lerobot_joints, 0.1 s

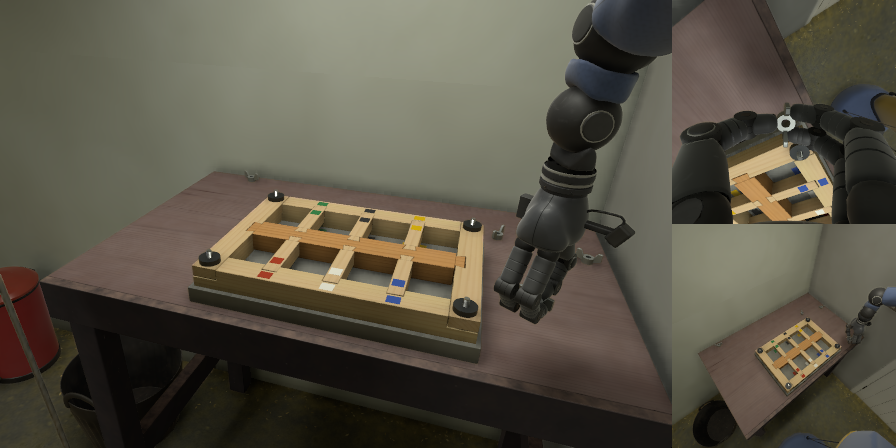R joints 83 104 -113 111 -61 -9 -43, 343 -753 113, 0 0 -100, -75 66 0, 11, tips 0 -19 158, 15 16 160, -15 14 159. Torso joints 919. Base. Camera -218 -532 499, 89 10 -45, 12 -99 3
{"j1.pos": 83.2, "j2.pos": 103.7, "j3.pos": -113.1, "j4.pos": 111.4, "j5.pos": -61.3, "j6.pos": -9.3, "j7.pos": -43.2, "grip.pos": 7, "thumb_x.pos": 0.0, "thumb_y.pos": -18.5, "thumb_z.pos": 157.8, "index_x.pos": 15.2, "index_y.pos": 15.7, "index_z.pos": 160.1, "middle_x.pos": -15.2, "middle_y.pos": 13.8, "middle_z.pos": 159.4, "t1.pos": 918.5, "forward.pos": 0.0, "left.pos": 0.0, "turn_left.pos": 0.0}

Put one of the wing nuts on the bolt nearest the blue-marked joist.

{"j1.pos": 82.0, "j2.pos": 102.7, "j3.pos": -112.8, "j4.pos": 115.5, "j5.pos": -61.4, "j6.pos": -11.0, "j7.pos": -38.5, "grip.pos": 0, "thumb_x.pos": 0.0, "thumb_y.pos": -12.0, "thumb_z.pos": 155.1, "index_x.pos": 15.2, "index_y.pos": 8.7, "index_z.pos": 156.6, "middle_x.pos": -15.2, "middle_y.pos": 8.6, "middle_z.pos": 156.5, "t1.pos": 918.5, "forward.pos": 0.0, "left.pos": 0.0, "turn_left.pos": 0.0}
